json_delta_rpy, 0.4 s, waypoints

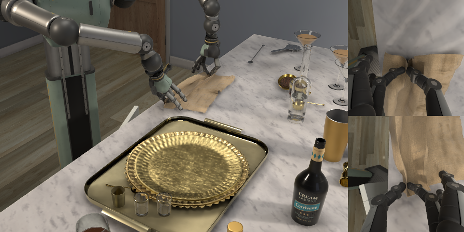R 395 276 29, -24 38 -90, 83 56 1, 0, tips 0 -9 146, 23 77 145, 0 9 147, -23 78 145. L 233 589 23, 0 0 -100, 87 49 0, 0, tips 0 9 145, 23 -77 145, 0 -9 146, -23 -77 145. Camera 1801 -417 861, -77 40 -50, 46 89 0

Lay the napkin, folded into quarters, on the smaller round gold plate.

{"right": {"position": {"x": 6.3, "y": 3.7, "z": -0.1}, "rotation": {"roll": 0.5, "pitch": -0.1, "yaw": 0.0}, "thumb": {"thumb_x": 0.0, "thumb_y": 13.3, "thumb_z": -6.1}, "index": {"index_x": 0.0, "index_y": -0.1, "index_z": 0.1}, "middle": {"middle_x": 0.0, "middle_y": -19.0, "middle_z": -9.0}, "ring": {"ring_x": 0.0, "ring_y": -0.6, "ring_z": -0.1}}, "left": {"position": {"x": 21.9, "y": 11.3, "z": 0.4}, "rotation": {"roll": 0.1, "pitch": 0.0, "yaw": 0.0}, "thumb": {"thumb_x": 0.0, "thumb_y": -21.1, "thumb_z": -12.3}, "index": {"index_x": 0.0, "index_y": -0.4, "index_z": -0.2}, "middle": {"middle_x": 0.0, "middle_y": 31.0, "middle_z": -18.2}, "ring": {"ring_x": 0.0, "ring_y": -0.7, "ring_z": -0.1}}}
